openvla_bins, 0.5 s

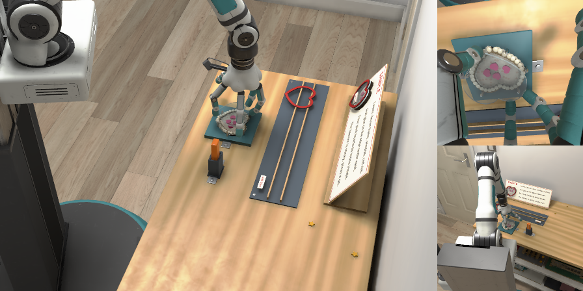R 62 -103 1836, 1 71 70, 97 -17 16, 71, tips 0 -71 147, 111 -36 129, 17 23 149, -16 24 149, -112 -36 130. Base. Camera 1273, -1 -71 -70

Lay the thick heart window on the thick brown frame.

127 132 134 128 127 128 90 128 128 128 128 128 128 128 128 128 128 128 128 128 128 128 128 128 128
